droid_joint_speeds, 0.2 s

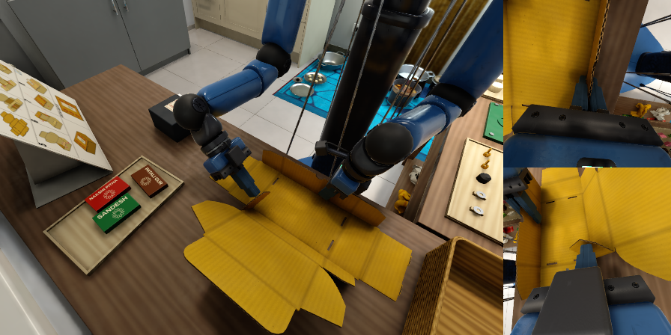R joints 0 8 92 48 -96 -83, 483 -48 836, 0 74 -67, 100 0 0, 0. L joints -14 -13 117 15 -100 108, 343 90 791, 0 -26 -97, -100 0 0, 7. Torso joints 662. Base. Camera 736 127 1308, -51 -36 -78, -60 80 2

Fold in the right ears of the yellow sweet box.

[-0.25, 0.11, -0.26, -0.03, 0.29, 0.06, 1.00, 0.00, 0.00, 0.00, 0.00, 0.00, 0.00, 0.99, 0.000, 0.000, 0.000, 0.00]
